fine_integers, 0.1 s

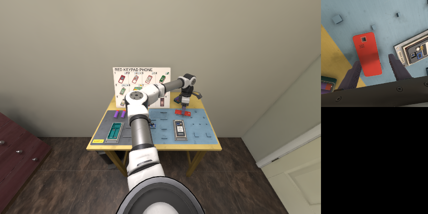R 800 -163 46, -13 3 -99, -97 21 14, 61. Base. Head 0 43. Camera 253 0 585, 73 0 -68, 0 -100 0
79979,-16339,4601,19149,-23778,-1639,6117,0,0,0,-1,7511

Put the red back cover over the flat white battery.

81273,-16650,4201,18979,-24018,-1688,6117,4,0,0,-3,7511
